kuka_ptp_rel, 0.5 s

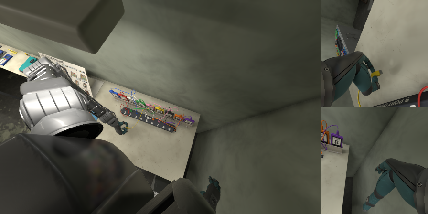R joints -54 13 4 142 5 -52 9, 251 -266 257, -1 0 -100, 100 0 -1, 96, tips 15 -12 123, 21 106 124, 4 106 125, -13 107 122. L joints -30 68 -58 101 -8 3 -67, 59 299 57, 63 -19 -76, 66 64 39, 4, tips 18 -33 106, 18 -59 109, 7 -45 62, -10 -43 56. Torso joints 694. Base. Camera 191 42 969, 19 25 -95, 80 -59 0

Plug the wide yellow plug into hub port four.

R: PTP_REL {A1 -0.05, A2 0.01, A3 0.02, A4 0.01, A5 0.01, A6 0.02, A7 0.00}
L: PTP_REL {A1 -12.61, A2 -9.08, A3 19.26, A4 -10.82, A5 0.51, A6 25.28, A7 -12.16}
L: GRIP(0.0)
